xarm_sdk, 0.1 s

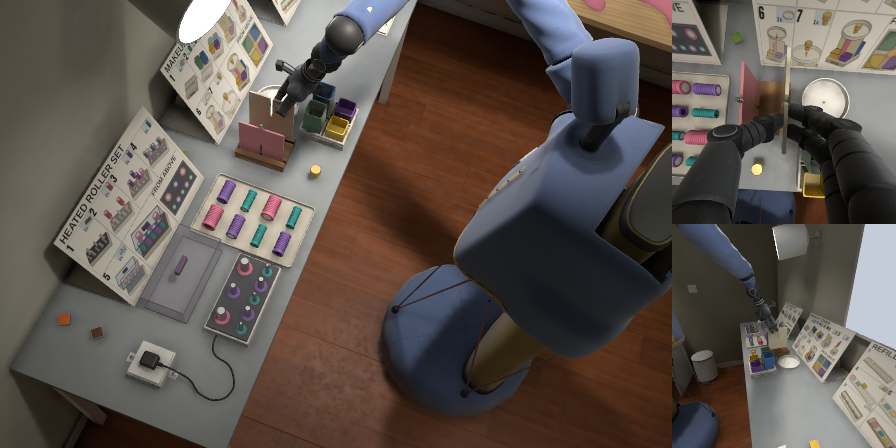R 768 140 198, 38 14 -91, 33 -94 -1, 0, tips 0 -10 176, 15 11 177, -15 11 177. Base. Camera 78 1014 1680, 21 -41 -89, -78 -62 10
arm.set_servo_cartesian([767.6, 140.4, 198.1, -179.6, -23.9, 18.9])
arm.set_gripper_position(0)
arm.move_thumb(0.0, -10.3, 175.8)
arm.move_index(15.2, 11.4, 177.3)
arm.move_middle(-15.2, 11.1, 177.4)
base.move(0.0, 0.0, 0.0)

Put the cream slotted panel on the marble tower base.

arm.set_servo_cartesian([762.3, 132.9, 242.0, -180.3, -23.8, 12.7])
arm.move_thumb(0.0, 9.4, 165.5)
arm.move_index(15.2, -3.2, 170.8)
arm.move_middle(-15.2, -3.3, 170.9)
